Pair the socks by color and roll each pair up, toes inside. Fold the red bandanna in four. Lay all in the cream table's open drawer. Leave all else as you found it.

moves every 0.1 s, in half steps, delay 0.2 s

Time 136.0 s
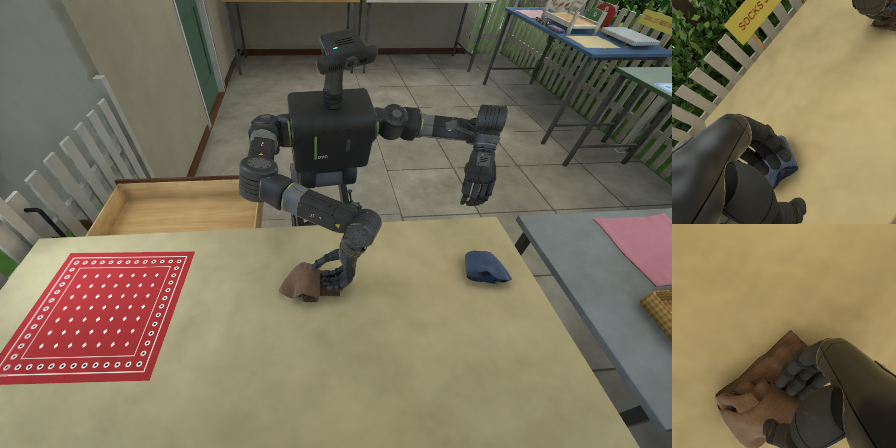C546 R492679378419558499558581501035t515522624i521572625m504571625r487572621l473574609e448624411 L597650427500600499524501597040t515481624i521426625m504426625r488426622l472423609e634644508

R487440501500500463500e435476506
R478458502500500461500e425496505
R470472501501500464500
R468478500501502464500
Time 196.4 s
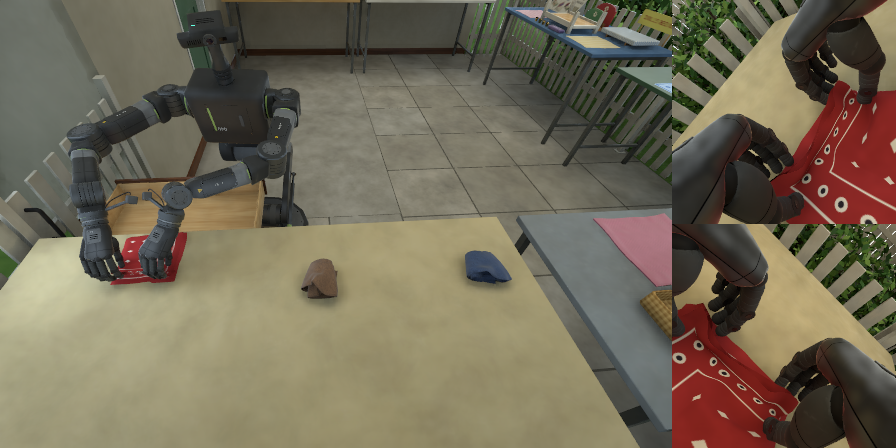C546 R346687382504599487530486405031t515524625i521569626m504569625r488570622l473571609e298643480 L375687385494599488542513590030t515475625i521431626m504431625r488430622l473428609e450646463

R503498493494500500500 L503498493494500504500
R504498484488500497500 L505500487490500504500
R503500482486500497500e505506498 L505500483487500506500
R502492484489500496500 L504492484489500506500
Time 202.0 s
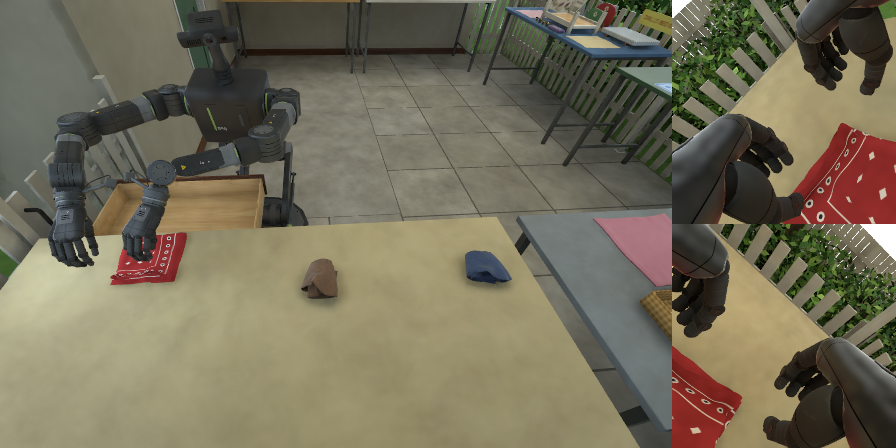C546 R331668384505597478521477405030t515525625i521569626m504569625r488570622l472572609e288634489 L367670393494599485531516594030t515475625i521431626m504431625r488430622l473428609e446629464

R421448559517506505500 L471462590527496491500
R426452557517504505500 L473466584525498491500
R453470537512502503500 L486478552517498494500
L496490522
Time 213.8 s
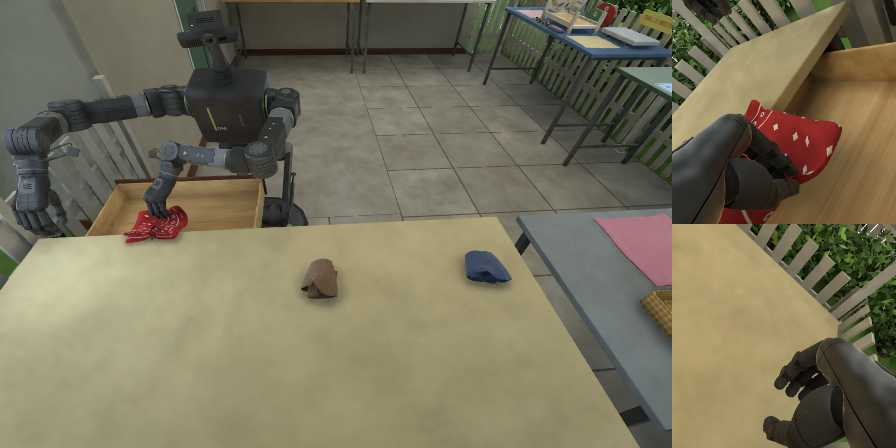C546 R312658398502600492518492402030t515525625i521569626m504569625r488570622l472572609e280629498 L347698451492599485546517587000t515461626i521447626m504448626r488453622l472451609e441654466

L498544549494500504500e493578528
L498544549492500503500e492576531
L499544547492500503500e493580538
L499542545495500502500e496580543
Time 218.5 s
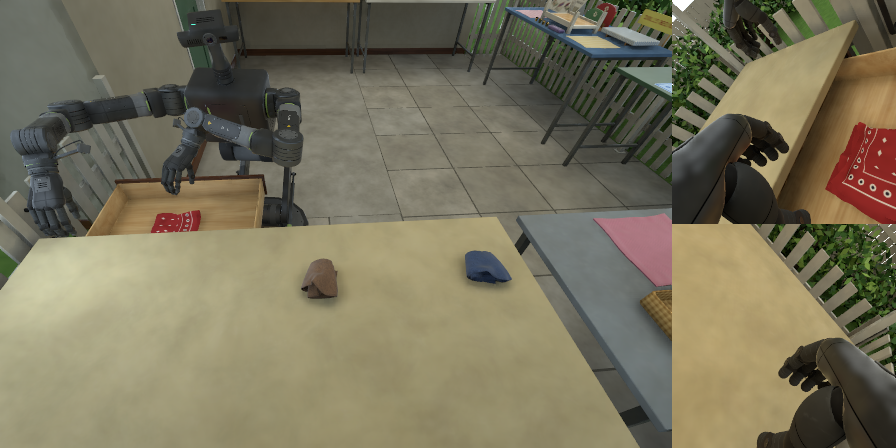C546 R321658401500600491540491409072t515503625i521591626m504590626r488591622l472593608e280630497 L377668455496598482559517579075t515498624i521408626m504408626r488408622l473410609e473636465

R537500515499476504500i500506498r500507500e504500495 L606490465497522492500i500495499r500494500
R535500514499476504500e508494490 L605490464497522492500
R533500513499474504500m500501500e508500490 L605490464497522492500t500501500
R535498514499474504500t500499500 L603488463495522491500
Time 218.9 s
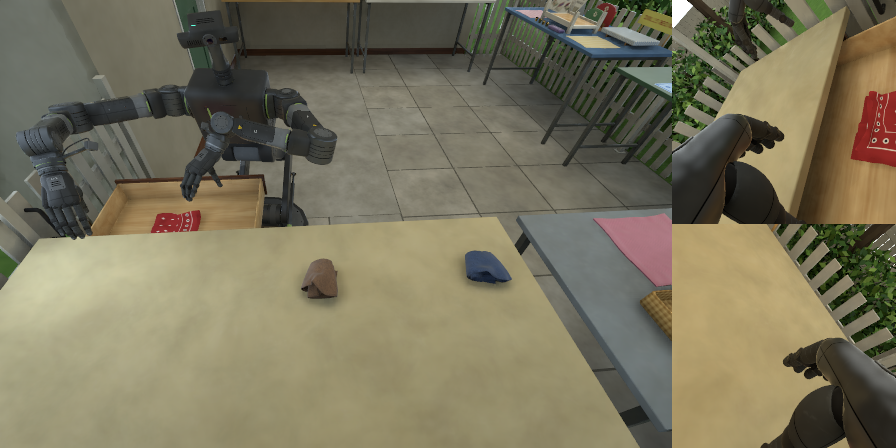C546 R328659404498599490556492418096t515489623i521602625m504606625r487606622l472604602e281630496 L399667447499598479572515568096t515511623i521394624m504394626r487393621l472396603e498638475

R535502516500476504500 L602492465497522490500
R535498514500476504500 L605490462497522492500
R535500514499474504500 L605490464497522492500e559498562
R533500513499474504500 L605490464495522491500
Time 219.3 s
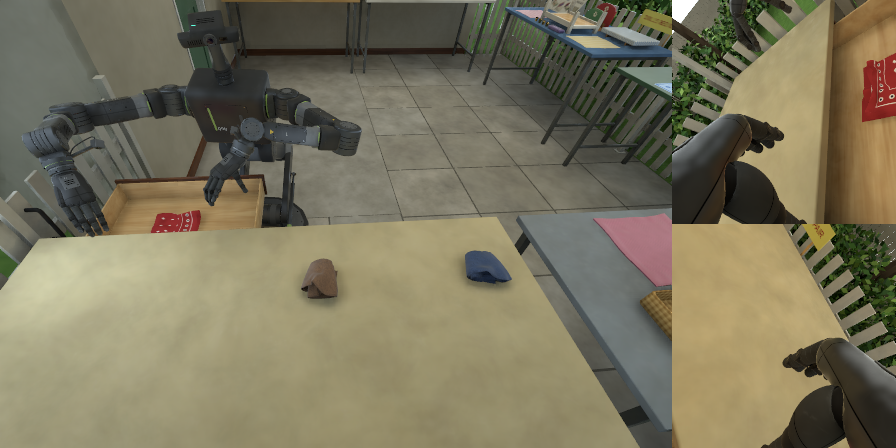C546 R335659407497599489571494429096t515487623i521602626m504607625r487607622l472604602e283630494 L420665439501597477583512555096t515512623i521394624m504394626r487393622l472396602e514638489

R533500515499476504500 L603488463495522491500
R535500514499476504500 L605492464497522492500
R533500513499476504500 L603490463497522490500
R533500513500474504500 L603490463496522490500
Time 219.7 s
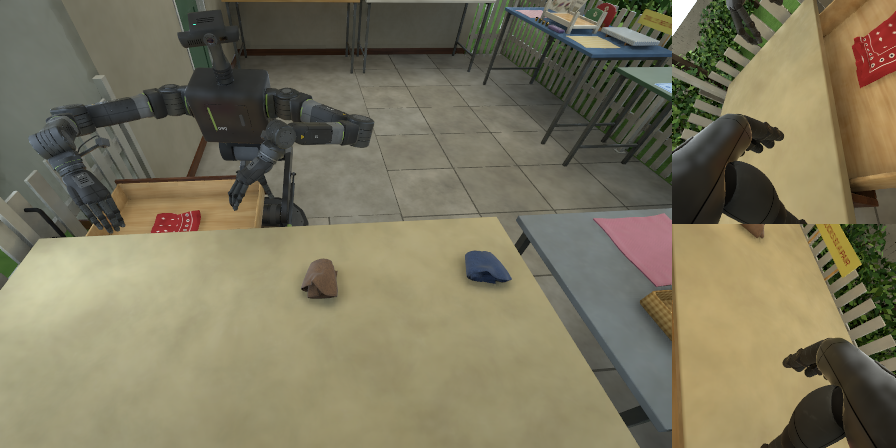C546 R342659409497599487582496444096t515488623i521602626m504607625r487607622l472604602e285631492 L442663431502597474591509541096t515512623i521394624m504394626r487393622l472396602e523639499

R533500515500474504500 L605490464496522490500
R533500515499474504500 L605490464495522491500
R533498515499476504500 L604490466497524492500e499494497
R531498514499478504500 L597492467497522492500e495492491
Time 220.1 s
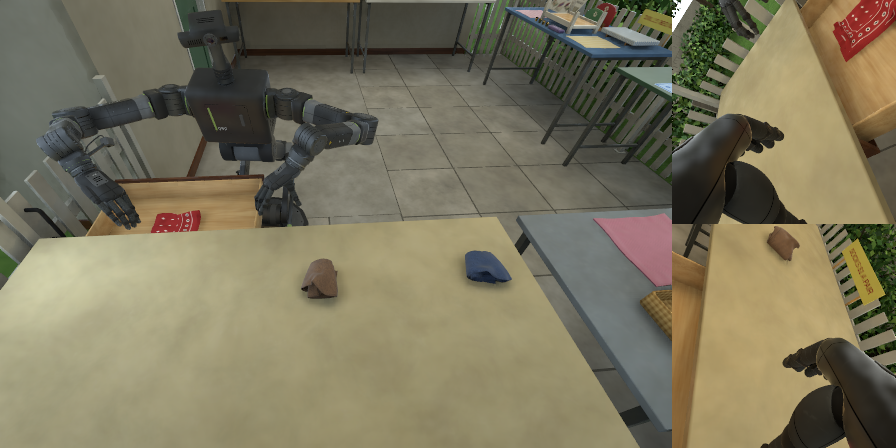C546 R349660412496599486592498460096t515488623i521602626m504607625r487607622l472604602e288632488 L464662423504596471596504526096t515512623i521394624m504394626r487393622l472396602e525640503

R520498510499486502500 L560492479498514493500
R507498505500494500500 L519496495
L499496502499500497500
L497496503
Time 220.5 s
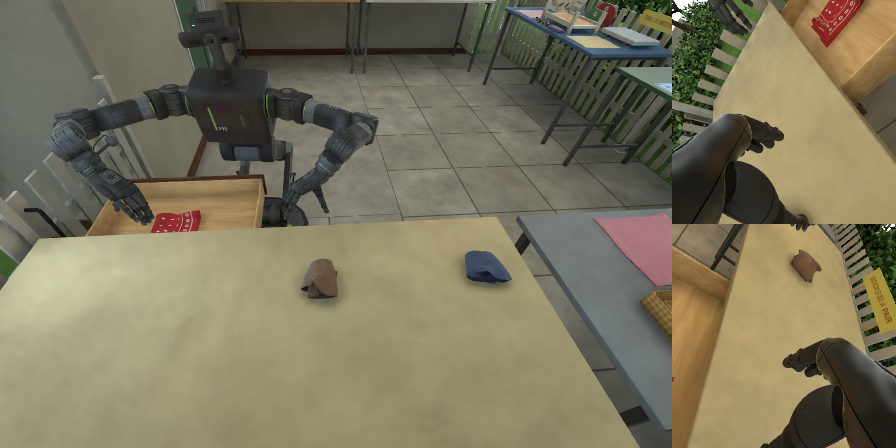C546 R355660414496599485596500473096t515488623i521602626m504607625r487607622l472604602e290632487 L481660418504595470599501513096t515512623i521394624m504394626r487393622l472396602e524638502

hold
hold
R497500501 L497498501
R498502499 L496498500
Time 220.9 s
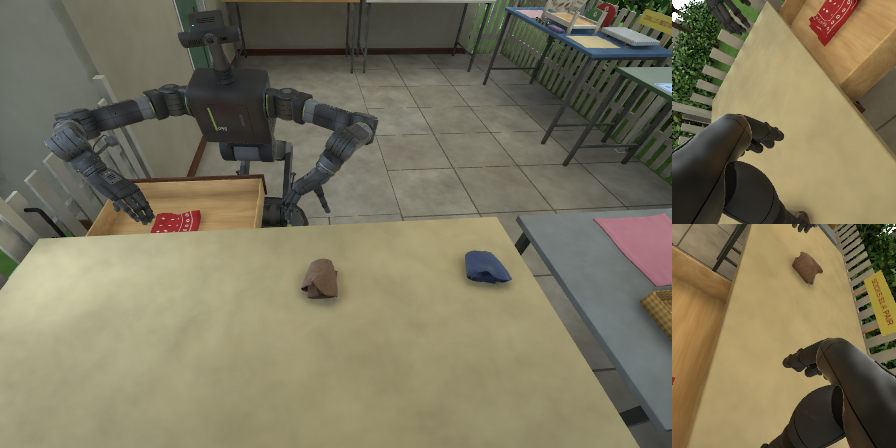C546 R354660414496599485596500473096t515488623i521602626m504607625r487607622l472604602e290632487 L481660418504595469599500514096t515512623i521394624m504394626r487393622l472396602e525638502

hold
hold
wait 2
B501506500
B502516501
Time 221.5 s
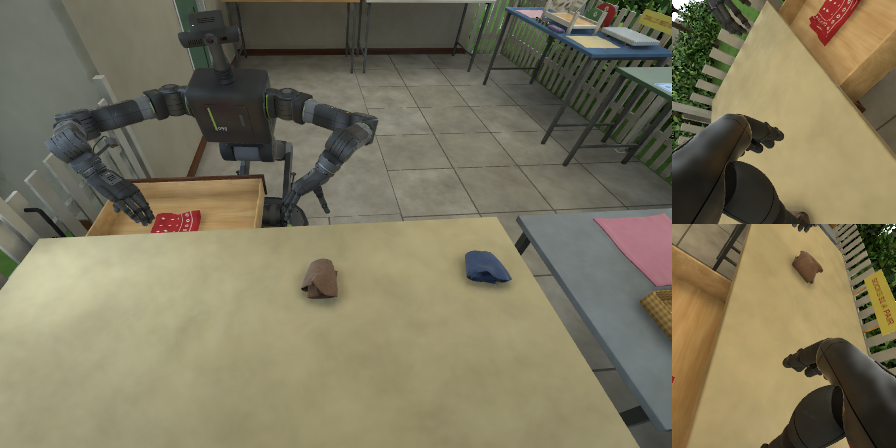C546 R354660414496599485596500472096t515488623i521602626m504607625r487607622l472604602e290632486 L480660417504595469599500514096t515512623i521394624m504394626r487393622l472396602e524638502

B503527502
R508496501 B503537502
B504547503
B505554503
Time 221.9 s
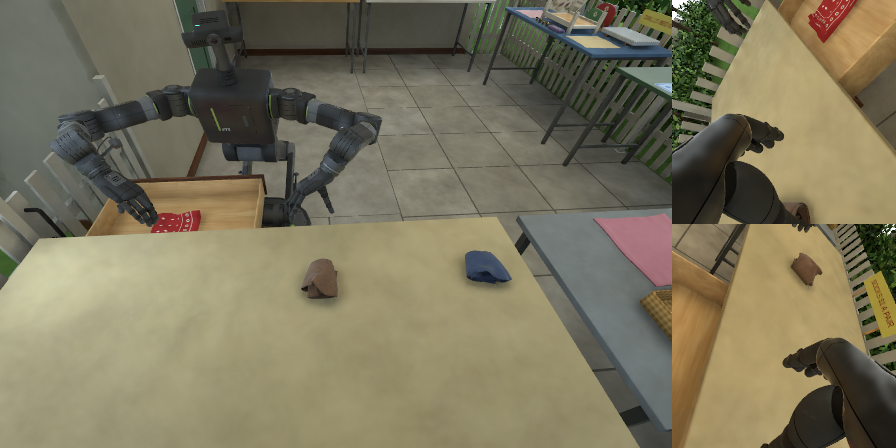C546 R362661412496599485596499473096t515488623i521602626m504607625r487607622l472604602e301632484 L488660417505595469599500514096t515512623i521394624m504394626r487393622l472396602e535638501

B506558503
B506562503
B506562504
B506562504
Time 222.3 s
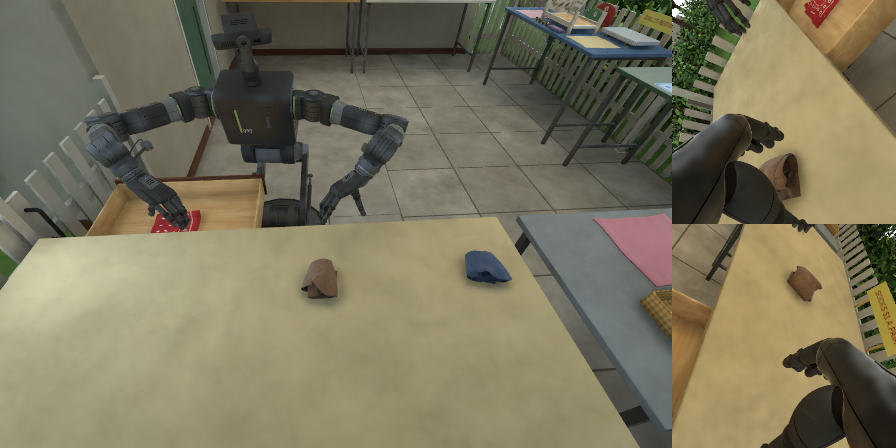C546 R392660408496599485597500474096t515488623i521602626m504607625r487607622l472604602e327632480 L518660414505595469599500515096t515512623i521394624m504394626r487393622l472396602e561638499

B506559504
B505553503
B504545503
L490494503 B503536502
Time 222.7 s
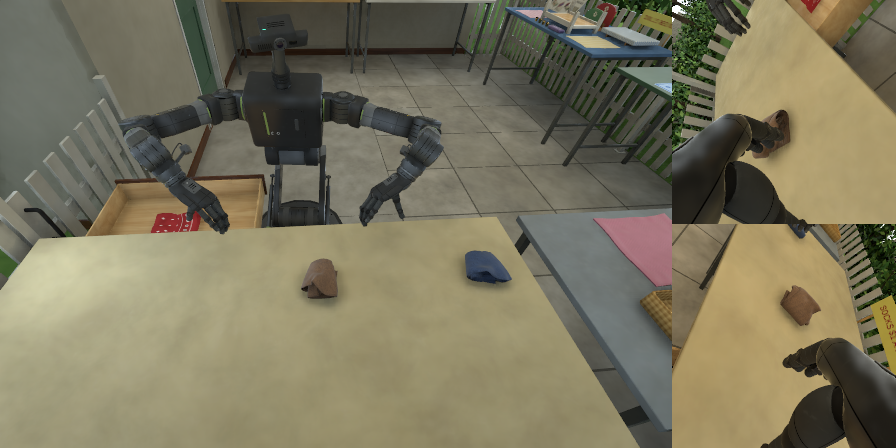C546 R417660405496599485597500475096t515488623i521602626m504607625r487607622l472604602e353632476 L543661412505595469599500516096t515512623i521394624m504394626r487393622l472396602e587638497

B503526501
B502515501
B501507501
B504509501
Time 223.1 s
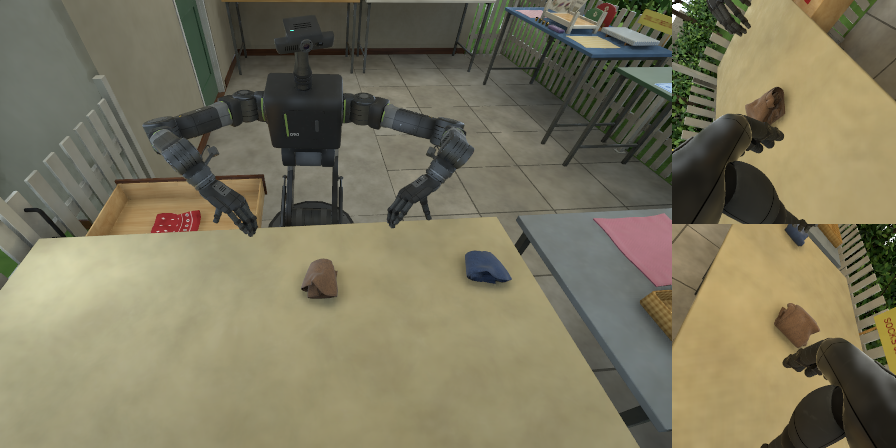C546 R432660404496599485597500475096t515488623i521602626m504607625r487607622l472604602e365632475 L558660411505595469599500517096t515512623i521394624m504394626r487393622l472396602e599638496

B509519501
B514532502
B518543503
B522550503
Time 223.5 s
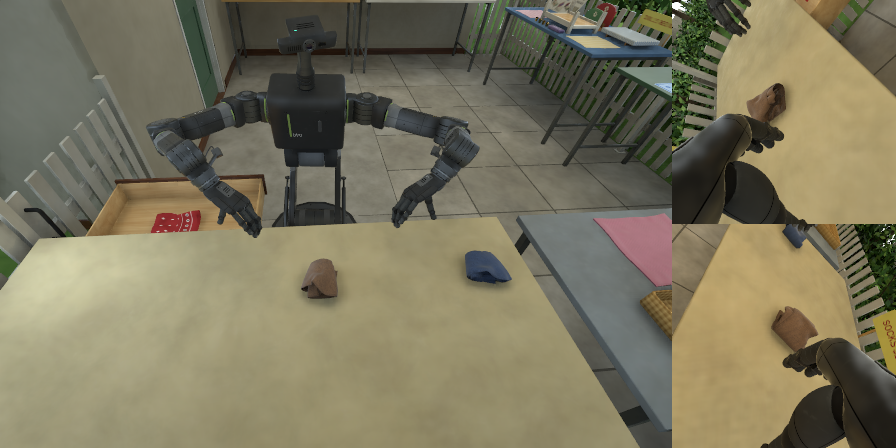C546 R436660401497599484597499476096t515488623i521602626m504607625r487607622l472604602e374632470 L562659409506595469599499517096t515512623i521394624m504394626r487393622l472396602e607638493

B524555504
B525558504
B524557504
B523553504
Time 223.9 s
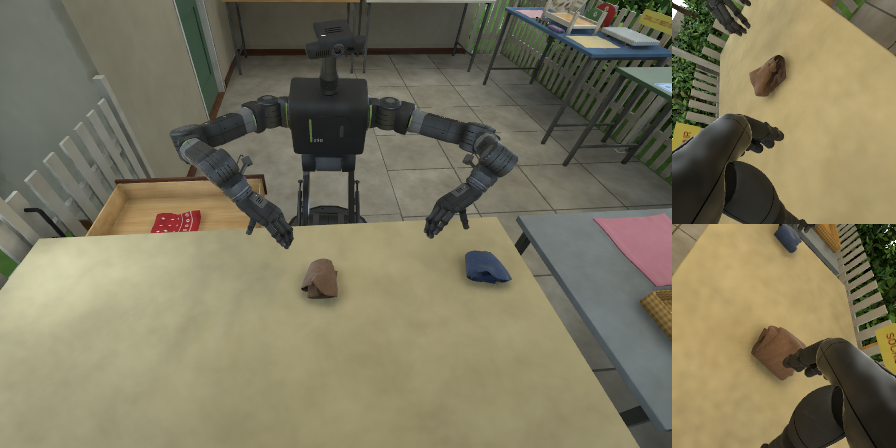C546 R462660391496599485597500477096t515488623i521602626m504607625r487607622l472604602e398632459 L587661400506595469598500518096t515512623i521394624m504394626r487393622l472396602e631638485

B521548503
B517539503
B513529502
B508517501
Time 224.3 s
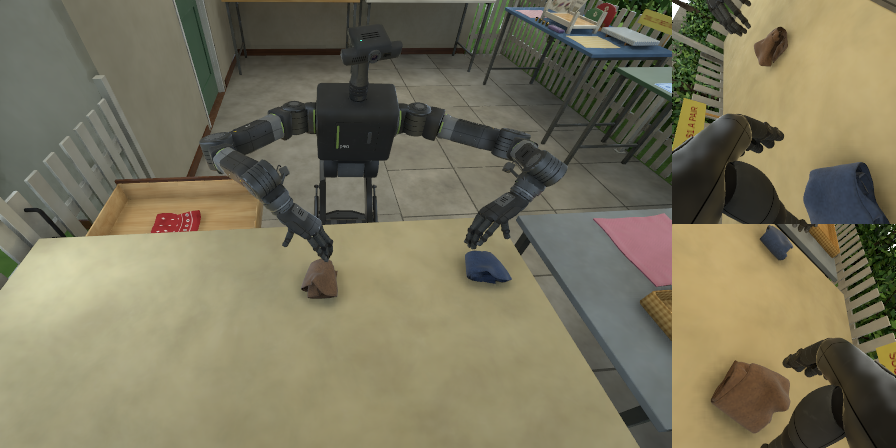C546 R487660381496599485597500478096t515488623i521602626m504607625r487607622l472604602e420632450 L612661392506595469598500519096t515512623i521394624m504394626r487393622l472396602e653638478

hold
hold
hold
hold
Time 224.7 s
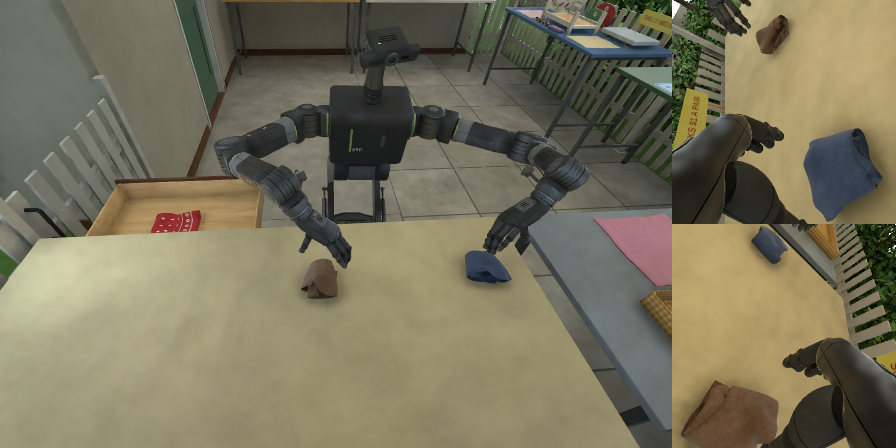C546 R492660378497599485598500478096t515488623i521602626m504607625r487607622l472604602e424632448 L618660389506595469598500519096t515512623i521394624m504394626r487393622l472396602e658638476

hold
hold
hold
hold
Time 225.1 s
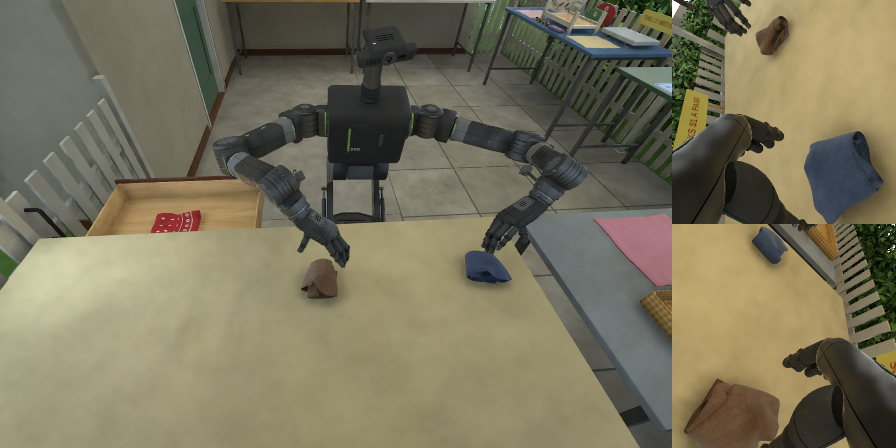C546 R493660378497599485598500478096t515488623i521602626m504607625r487607622l472604602e425632447 L618660389506595469598500519096t515512623i521394624m504394626r487393622l472396602e658638476

R493524506504488500500 L490522513508512501500
R490552509509474499500 L484550524517526500500
R489568511512468498500 L478566528522532500500
R489562511510470497500 L479560526519528501500
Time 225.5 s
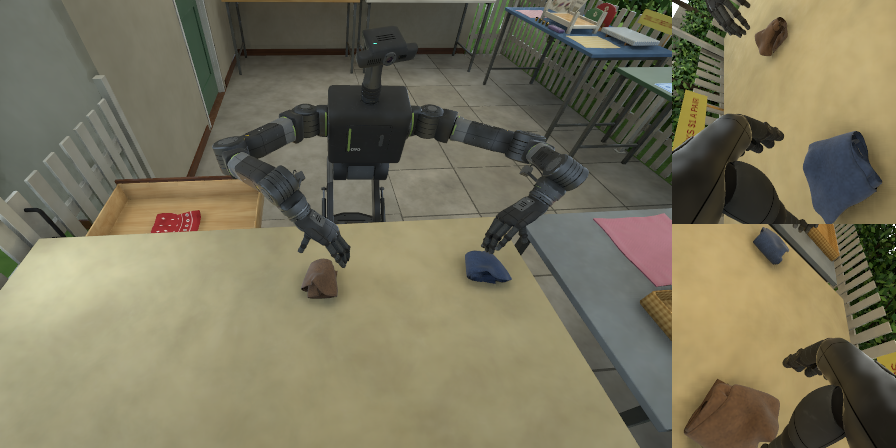C546 R492664379497599486599500484096t515488623i521602626m504607625r487607622l472604602e425635447 L617664391504596473599500514096t515512623i521394624m504394626r487393622l472396602e657640474

R490554509509480499500 L486552520519520501500
R493546506506492500500 L493546512517510500500
R499544504506498500500e509514493 L496544505515504500500
R500544500508498501500 L498542499515500500500
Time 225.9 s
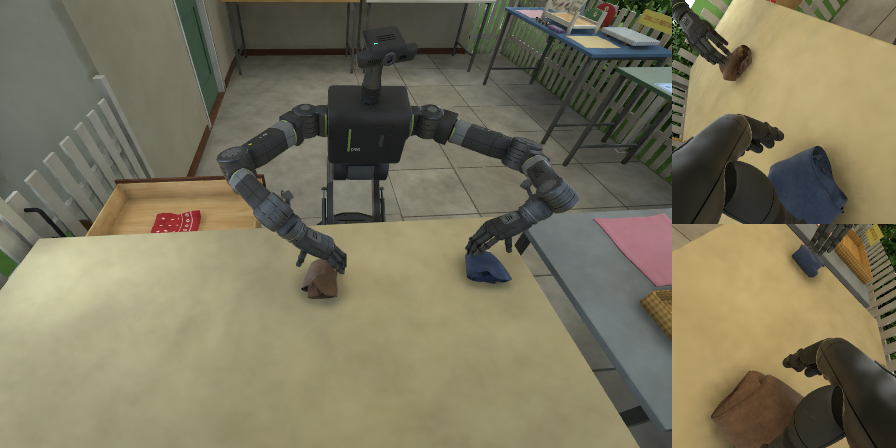C546 R490677381500600493600500502096t515488623i521602626m504607625r487607622l472604602e427642445 L613677396499599486600500496096t515512623i521394624m504394626r487393622l472396602e654644470

R500542500509500499500 L498542499516500498500
R499540502506500500500 L500540500514500497500e484506481
R497524501 L500522500507500498500
R499506502500500500500 L499504502
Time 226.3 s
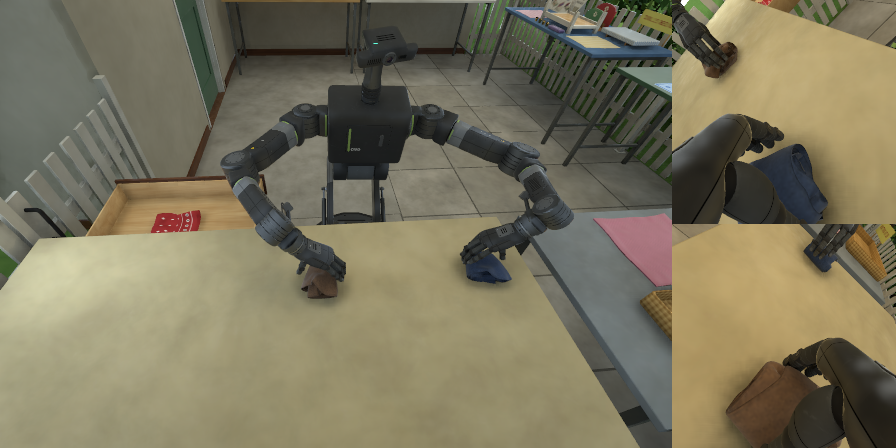C546 R490687381500600499600500502096t515488623i521602626m504607625r487607622l472604602e429645444 L613687396500600499600500495096t515512623i521394624m504394626r487393622l472396602e651647467

hold
hold
hold
hold
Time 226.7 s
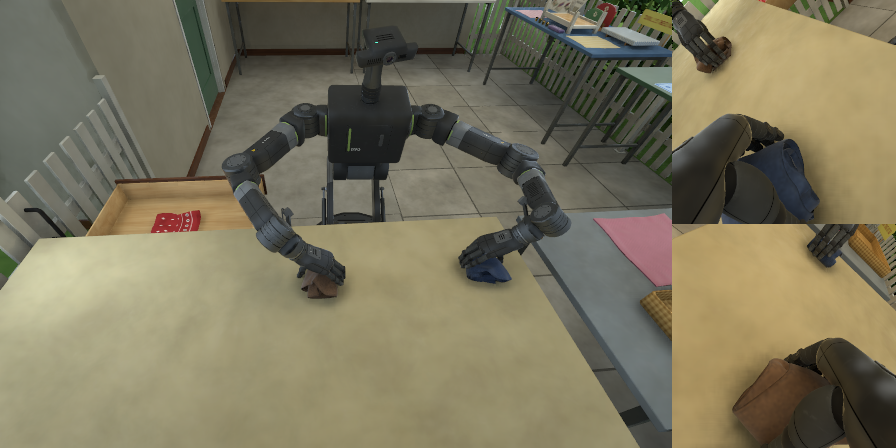C546 R490688381500600500600500502096t515488623i521602626m504607625r487607622l472604602e429645444 L613688396500600500600500495096t515512623i521394624m504394626r487393622l472396602e651646466

Rt500504501i499500500m500497500r500497500l500498501 Lt500496502i500502501m500502500r500503500l500502501
Rt500507501i500498500m500494500r500495500l500497502 Lt500494501i500505501m500505499r500505500l500503502
Rt500507501 Lt500495501r500505500
Rt500506501m500494500r500496500 Lt500494500i500506500m500505500r500505500
Rm500494500r500496500l500497502 Lt500494500i500505500m500506500r500505500l500503501
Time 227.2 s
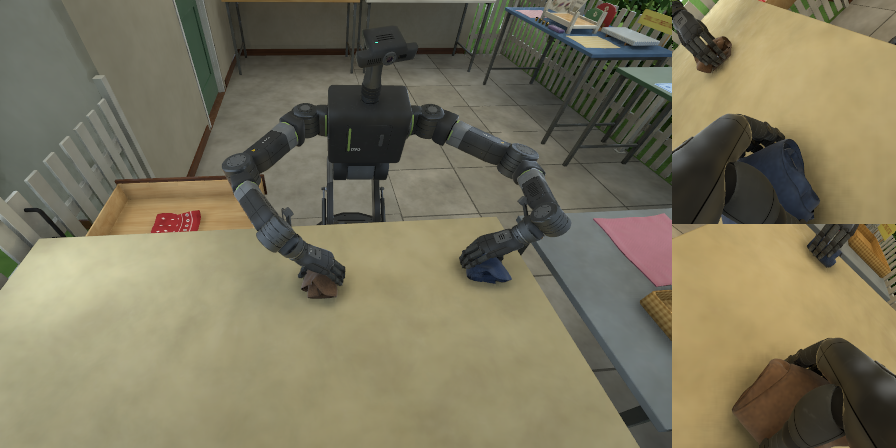C546 R490688381500600500600500502091t515493624i521597627m504602625r488602622l472602604e429645444 L613688396500600500600500495093t515507624i521399625m504399625r488398622l472399604e651646466

Rm500494500l500496502 Li500505500r500505500l500503502
Ri500508498m500494500r500496500 Lt500495500i500505500m500505500r500505500
Rm500494500r500496500l500498501 Lt500494500i500505500m500505500r500505500
Rt499500499m500495500l500498501 Lt500494500i500505500m500505500r500505500
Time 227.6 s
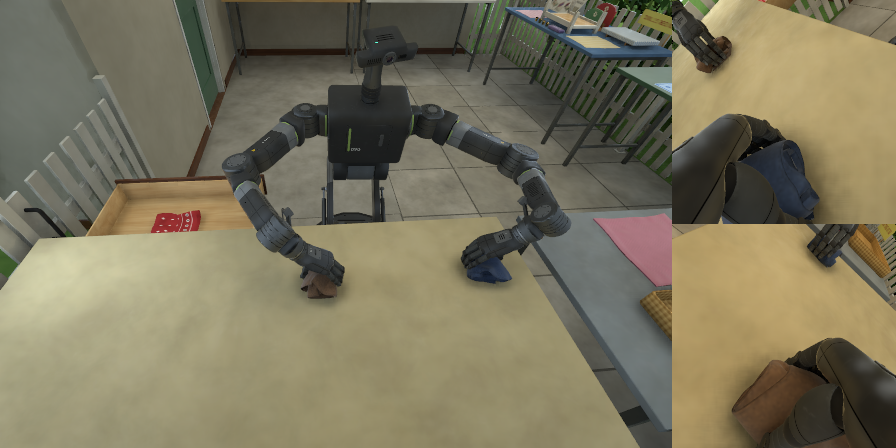C546 R490688381500600500600500502084t516498625i521599626m504593625r488597622l472598606e429645444 L613688396500600500600500495078t515499624i521407625m504405625r488405622l472402606e651646466

Rt500503499m500495500r500496500 Lt500494500i500505500m500505500r500505500l501501501
Rm500495501r500496500l500497501 Lt500495500i500505500m500505500r500505500
Rt500504500m500495500r500496500l500496502 Lt500495500i500505500m500505500r500505500l500503501
Rt500506500m500495500r500496500l500498501 Lt500495500i500505500m500505500r500505500l500505502
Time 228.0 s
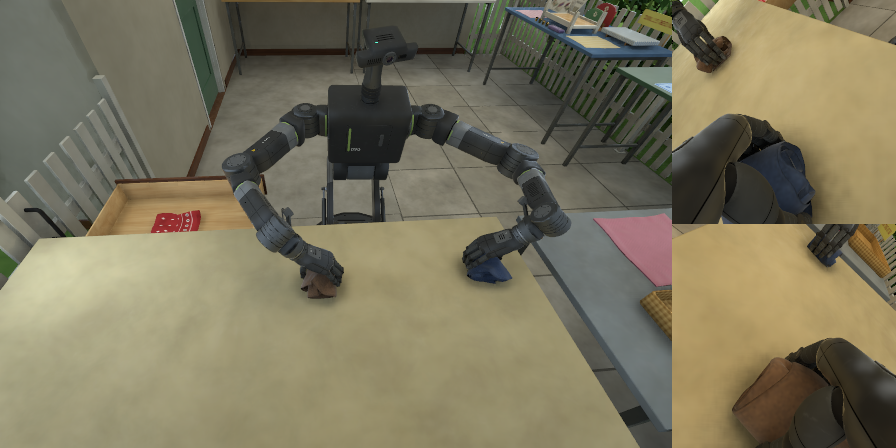C546 R490688381500600500600500502081t515500624i521603625m504588625r488593622l472596607e429645444 L613688396500600500600500495066t515493624i521412625m504411625r488410622l473403606e651646466

Rt500506500m500495500r500496500l500496502 Lt500496500i500505500m500505500r500505500l500506502
Rt500505500m500495500r500496500l501492502 Lt500496500i500505500m500505500r500505500l500506501
Rt500505500m500495500r500496500l501496501 Lt500496500i500505500m500505500r500505500
Rt500505500m500495500r500496500l500495500 Lt500496500i500505500m500505500r500505500l499500499
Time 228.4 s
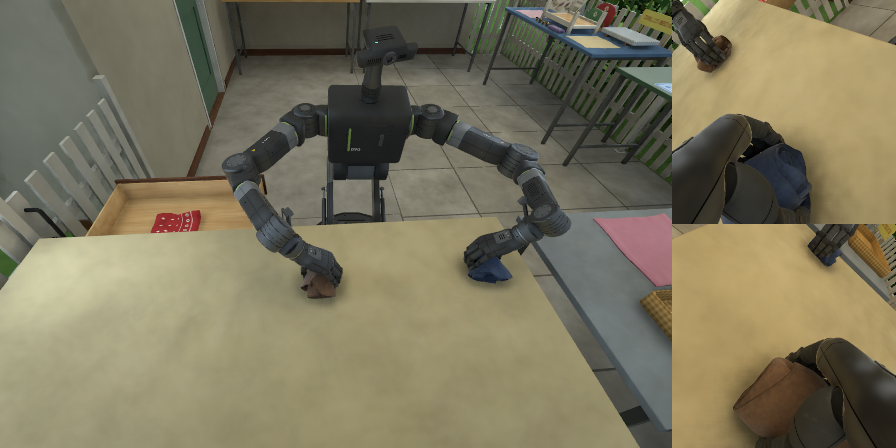C546 R490688381500600500600500502072t515506624i521603625m504581625r488588622l472590609e429645444 L613688396500600500600500495056t515488624i521419625m504417625r488416622l473414610e651646466

Rt500505500m500495500r500496500l500496500 Lt500496500i500505500m500505500r500505500l499498499
Rt500505500m500495500r500495500l500495500 Lt500496500i500505500m500505500r500505500l499497498
Rt500504500m500495500r500495500l500495500 Lt500496500i500505500m500505500r500505500l499497498
Rt500504500m500495500r500495500l500496500 Lt500496500i500505500m500505500r500505500l499494498
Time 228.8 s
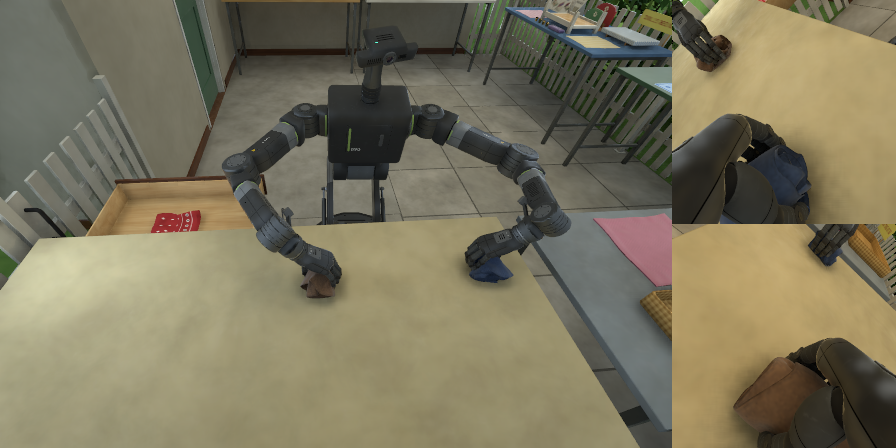C546 R490688381500600500600500502063t515511624i521603625m504575625r488583622l473583609e429645444 L613688396500600500600500495045t515484624i521425625m504423625r488422622l474417611e651646466

Rt500504500m500495500r500495500l500496500 Lt500496500i500505500m500505500r500505500l499492498
Rm500495500r500495500l500496500 Lt500496500i500505500m500505500r500505500
Rt500504500m500495500r500495500l500496500 Lt500496500i500505500m500505500r500505500
Rm500495500r500494500l500496500 Lt500496500i500505500m500505500r500505500
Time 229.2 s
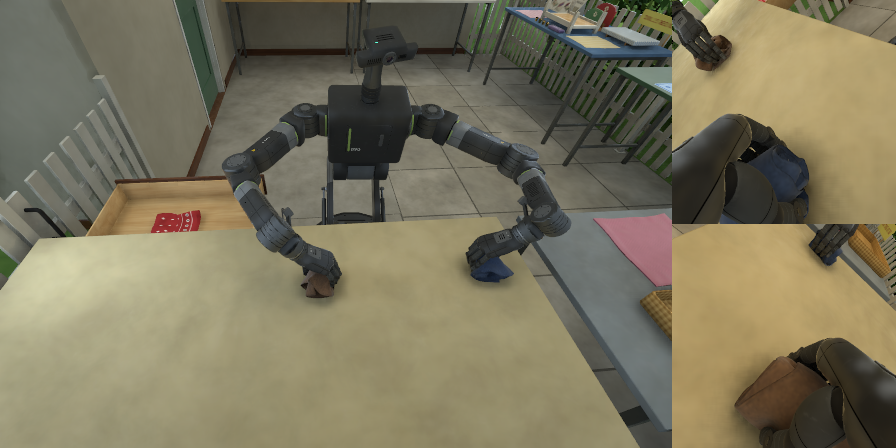C546 R490688381500600500600500502056t515515624i521603625m504570625r488577622l473578609e429645444 L613688396500600500600500495035t515480624i521431625m504429625r488428622l473411609e651646466

Rt500504500m500495500r500494500l500495500 Lt500496500i500505500m500505500r500505500
Rm500494500r500494500l500495500 Lt500495500i500506500m500505500r500505500
Rt500504500m500494500r500494500l500495500 Lt500495500i500506500m500505500r500506500
Rm500494500r500494500l500495500 Lt500495500i500506500m500505500r500506500
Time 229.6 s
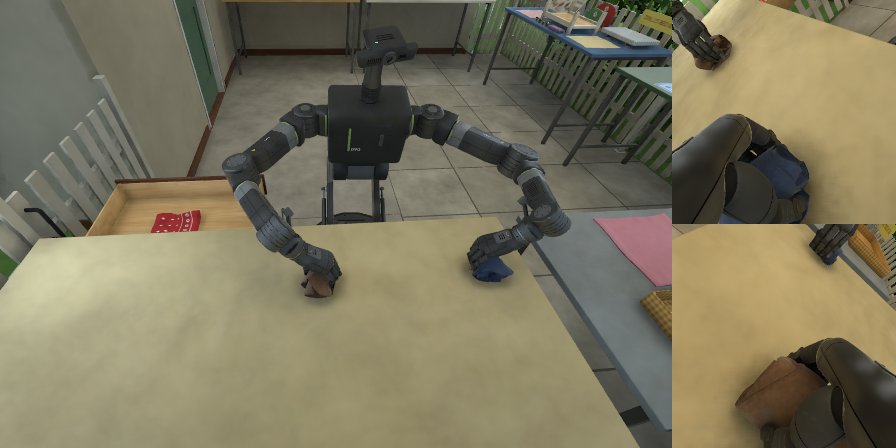C546 R490688381500600500600500502051t516518624i521603625m504564626r488569622l472572609e429645444 L613688396500600500600500495026t515477625i521437626m504435625r488433622l472410609e651646466

Rt499504500m500494499r500494500l500495500 Lt500494500i500507500m500505500r500506500
Rt499504500m500493499r500494500l500495500 Lt500494500i500507500m500506500r500506499
Rt499505500m500493499r500494499l500495500 Lt500493499i500508499m500506499r500506499
Rt500505500m500494500r500494499l500495500 Lt500497499i500509498m500506499r500506499
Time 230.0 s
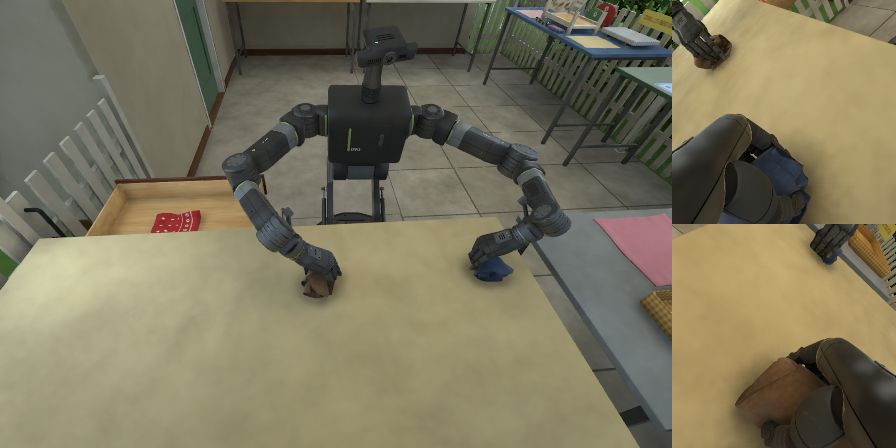C546 R490688381500600500600500502046t515520625i521603625m504558626r488562622l472566609e429645444 L613688396500600500600500495018t515474625i521442627m504440626r488440622l472410609e651646466

Rt500506500m500494500r500494500l500494500 Li500509498m500506499r500505500
Rt500507500m500493499l500494500 Li499503499m500506500r500505500
Rt499507500m500492499r500495500l500494500 Lt500496499m500506500r500506500
Rt499505499i500499500m500496498r499505500l499503501 Lm500506499r500506499
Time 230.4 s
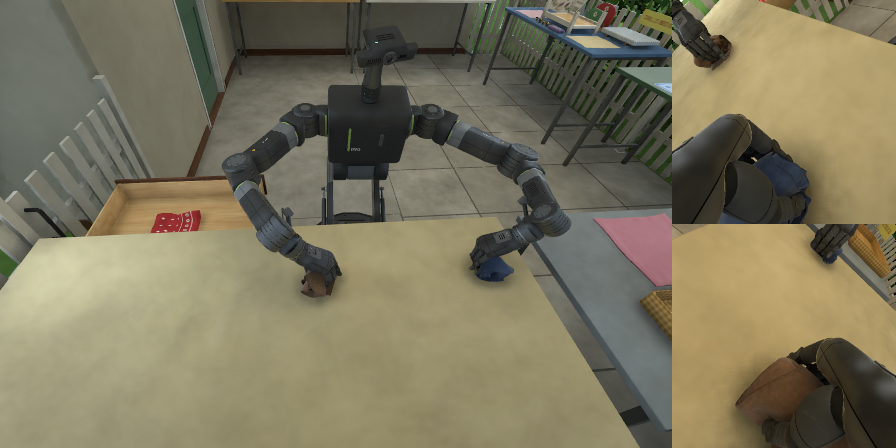C546 R490688381500600500600500502041t516523625i521603625m503553627r488555622l472558609e429645444 L613688396500600500600500495015t515477625i521447626m504446626r487446622l472410609e651646466

Rt500510497i500496501m501494497r500516500l501515500 Li500503499m500503499r500507499
Rt500515496i500493501m501493496 Lt501490498i500505498m500502498
Rt500516496i500494501l501509499 Lt501485497i500507498m500503498
Ri500496501m501492497 Lt501483496i499508497
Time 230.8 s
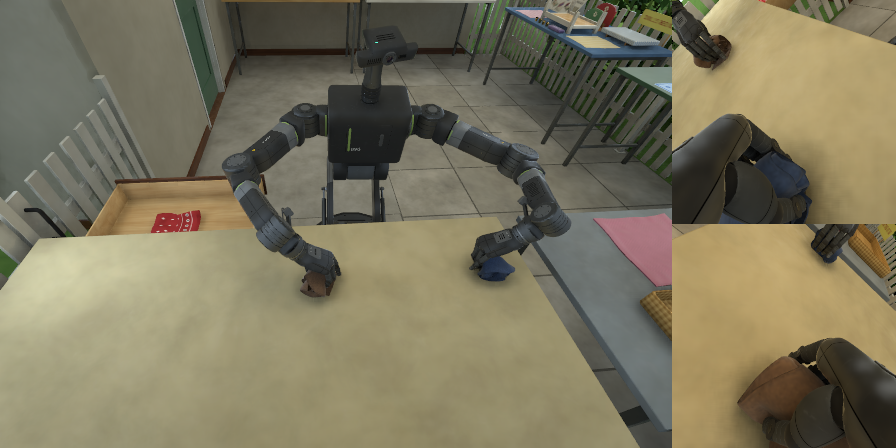C546 R490688381500600500600500502035t517526624i521599626m503553627r487567622l472569610e429645444 L613688396500600500600500495015t515478625i521447626m504448626r487451622l472410609e651646466

hold
R499498502 L499496502m501504498
R499488502 L499488502497500501500
R499478504498500499500 L499478502494500500500
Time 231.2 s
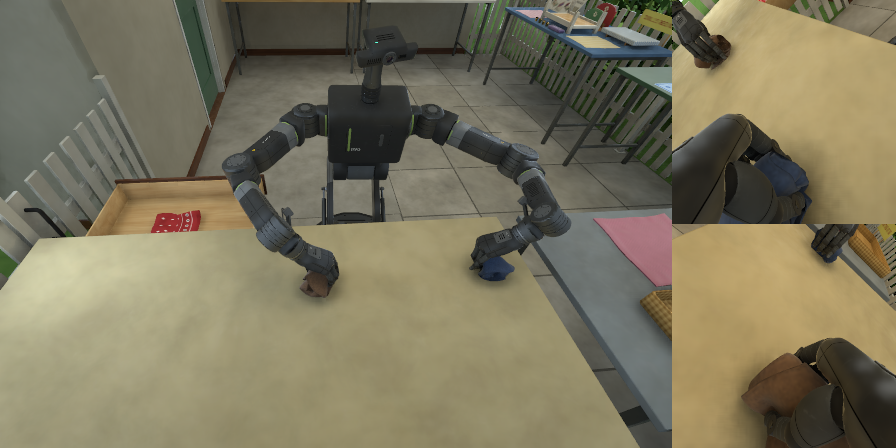C546 R490688381500600499600500502030t517530624i521595627m504554628r488570622l472571609e429645444 L613688396500600500600500495012t516475624i521448625m504448626r487451622l472410609e651646466

R499472504496500500500 L499470504491500501500
R499468504494500500500 L499466504489498500500
R499448504492500499500 L498448506483500500500
R499426504487500499500 L500428506476500501500
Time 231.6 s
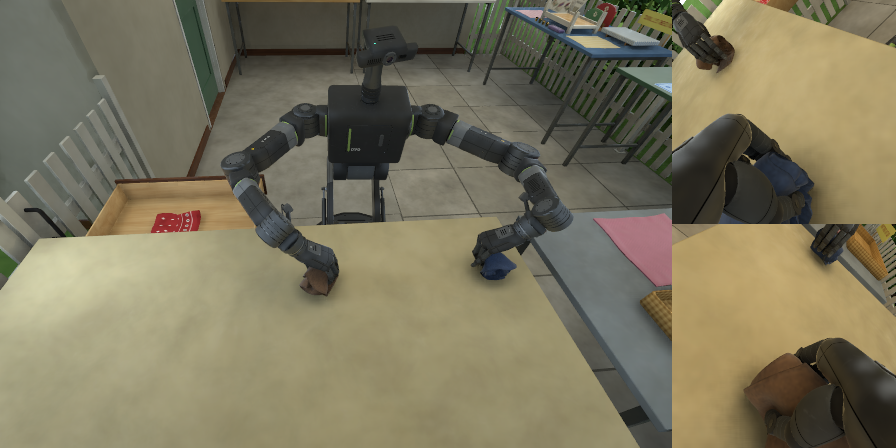C546 R490683381500600497600500502029t517531624i521595627m504554628r488570622l472571609e428644445 L613683396500600494600500495011t516475624i521449625m504448626r487451622l472410609e653645468

R499414504485500500500e489460506 L500414506473500502500
R499418504487500499500 L500416506473500502500
R499446504492500499500 L498446506482500502500e509484514
Le504490506
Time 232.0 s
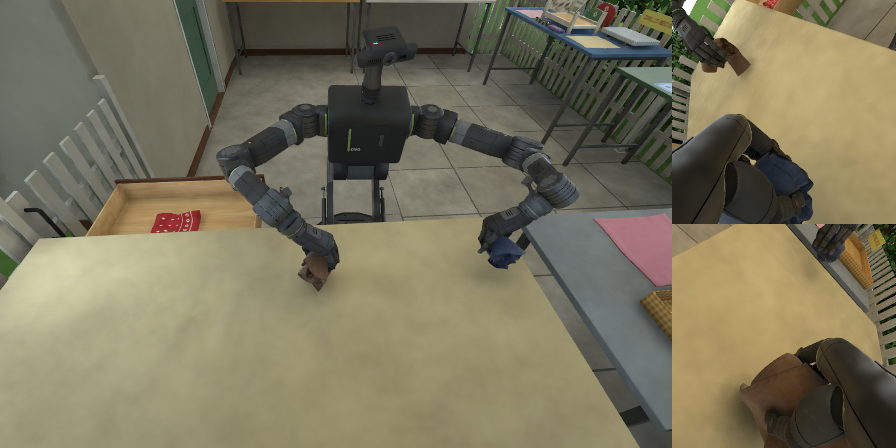C546 R490666381501599487600500503029t517531624i521595627m504554628r488570622l472571609e426636446 L613666396499597474600500495011t516475624i521449625m504448626r487451622l472410609e656642474

hold
R498500499 L500500500
hold
L499496504
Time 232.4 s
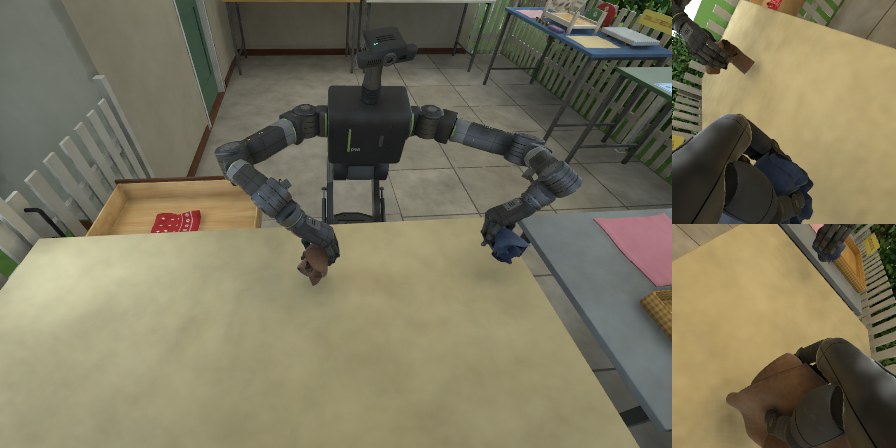C546 R490665381501599486600500503029t517531624i521595627m504554628r488570622l472571609e426636446 L613665396499596473600500495011t516475624i521449625m504448626r487451622l472410609e657640475

hold
hold
hold
hold
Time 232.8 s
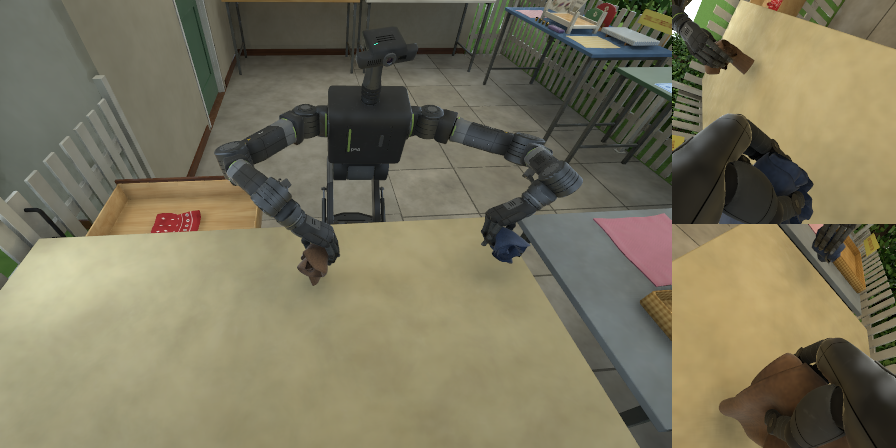C546 R490665381501599486600500503029t517531624i521595627m504554628r488570622l472571609e426636446 L613665396498596473600500495011t516475624i521449625m504448626r487451622l472410609e657640475

hold
hold
hold
hold
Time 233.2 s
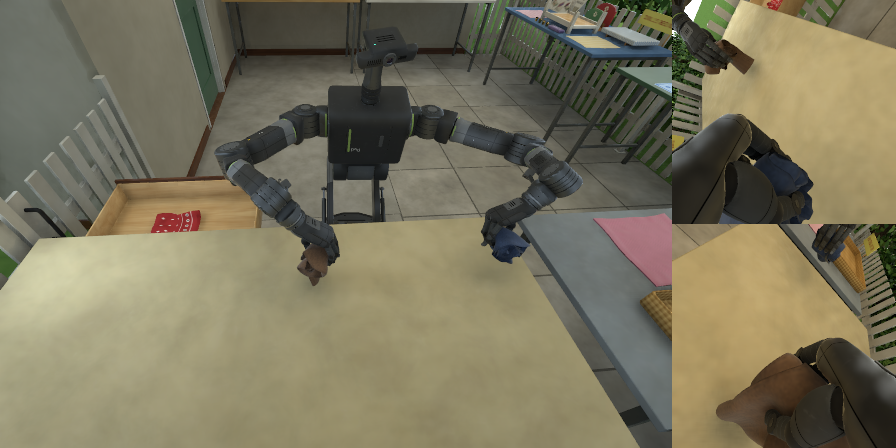C546 R490665381501599486600500503029t517531624i521595627m504554628r488570622l472571609e426636446 L613665396498596473600500495011t516475624i521449625m504448626r487451622l472410609e657640475

hold
hold
hold
hold
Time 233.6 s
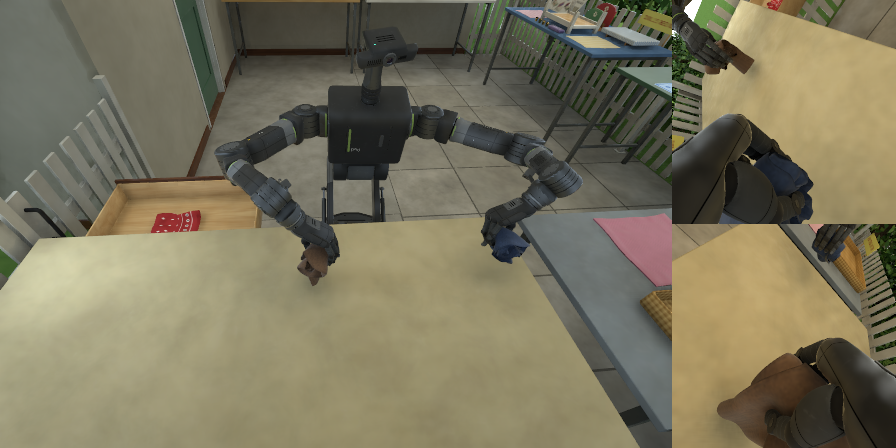C546 R490665381501599486600500503029t517531624i521595627m504554628r488570622l472571609e426636446 L613665396498596473600500495011t516475624i521449625m504448626r487451622l472410609e657640475

hold
hold
hold
hold
